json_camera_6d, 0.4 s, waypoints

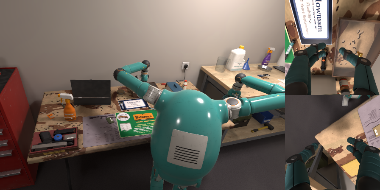R 660 81 1375, -9 84 54, -97 -19 13, 76, tips 0 -47 146, 12 46 147, -12 46 147. L 2 -62 1635, -11 83 55, -29 -55 78, 34, tips 0 26 145, 12 -25 147, -12 -25 146. Base. Camera 943, 9 -83 -54
{"right": {"position": [0.660, 0.081, 1.375], "rotation": [-0.210, 0.514, -0.832, -0.974, -0.187, 0.131], "gripper": 0.076, "thumb": [0.000, -0.047, 0.146], "index": [0.012, 0.046, 0.147], "middle": [-0.012, 0.046, 0.147]}, "left": {"position": [0.002, -0.062, 1.635], "rotation": [-0.950, 0.077, -0.302, -0.293, -0.551, 0.781], "gripper": 0.034, "thumb": [0.000, 0.026, 0.145], "index": [0.012, -0.025, 0.147], "middle": [-0.012, -0.025, 0.146]}, "base": [0.000, 0.000, 0.000]}

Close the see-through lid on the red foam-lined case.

{"right": {"position": [0.660, 0.082, 1.372], "rotation": [-0.217, 0.510, -0.832, -0.971, -0.198, 0.132], "gripper": 0.077, "thumb": [0.000, -0.047, 0.145], "index": [0.012, 0.045, 0.147], "middle": [-0.012, 0.046, 0.147]}, "left": {"position": [0.002, -0.063, 1.631], "rotation": [-0.951, 0.084, -0.298, -0.293, -0.551, 0.781], "gripper": 0.035, "thumb": [0.000, 0.026, 0.145], "index": [0.012, -0.025, 0.147], "middle": [-0.012, -0.025, 0.146]}, "base": [0.019, 0.002, -0.026]}
